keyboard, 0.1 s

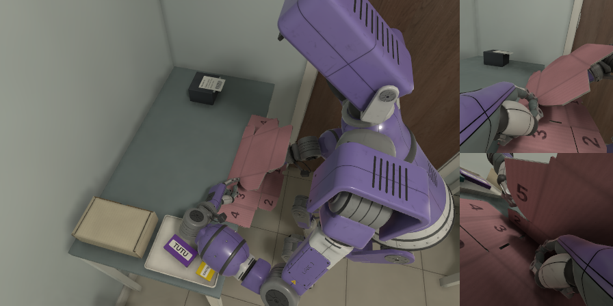R 109 949 550, -27 96 1, -96 -27 9, 0, tips 33 78 95, 29 111 121, 5 40 64, -10 38 59. L 20 900 423, 66 73 17, 11 13 -99, 0, tips 32 -78 95, 29 -111 121, 6 -40 64, -10 -37 58. Base. Camera 1670, 0 83 56, 100 1 0

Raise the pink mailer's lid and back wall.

L> a8 r5 w3 i1 l2
